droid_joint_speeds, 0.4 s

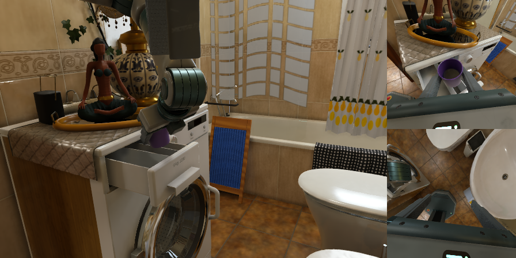R joints 89 35 -79 124 95 -99 89, 483 -129 1101, 0 0 -100, 0 -100 0, 128. L joints 83 17 -125 96 -99 109 18, 507 285 875, -14 81 -57, 93 30 20, 60. Torso joints 787. Camera 430 -424 1100, 23 93 -29, 97 -26 -4

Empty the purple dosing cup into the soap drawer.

[0.01, 0.00, 0.00, 0.00, 0.01, 0.00, 0.00, 0.00, 0.07, -0.05, -0.12, -0.04, 0.11, -0.07, 0.72, 0.67, -0.004]
